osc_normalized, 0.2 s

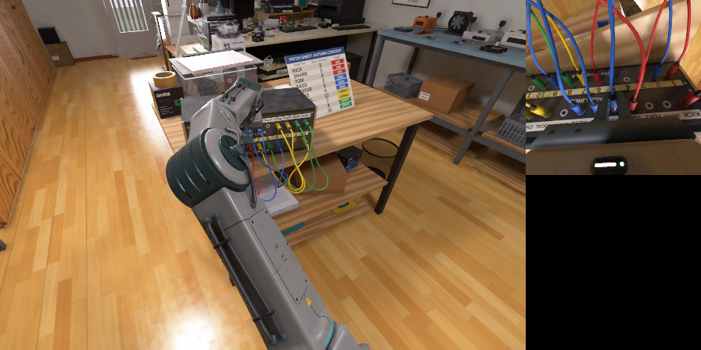R 769 64 872, 54 5 -84, -7 100 1, 13. Base. Head -11 39. Camera 8 134 1315, 76 -15 -63, -19 -98 0

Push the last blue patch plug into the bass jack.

[0.032, 0.001, -0.002, 0.000, 0.000, 0.000, 1.00, 0.000, 0.000, 0.000, 0.000, 0.000]
